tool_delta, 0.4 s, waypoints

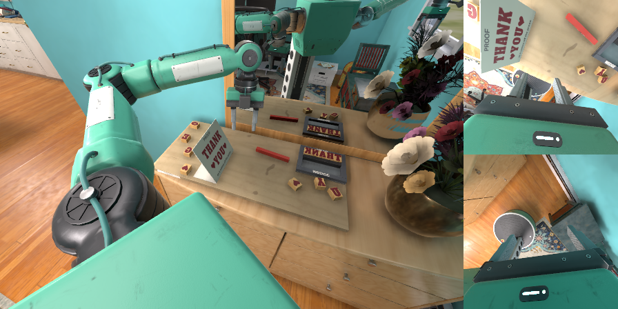R 526 264 -232, 0 100 0, 64 0 -76, 110. L 39 371 510, -1 99 -17, 100 -1 -9, 54. Base. Head 50 44. Camera 611, 0 70 71, 100 0 0

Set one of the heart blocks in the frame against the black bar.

R500500500500500500500 L485372503484493419500 B500500500
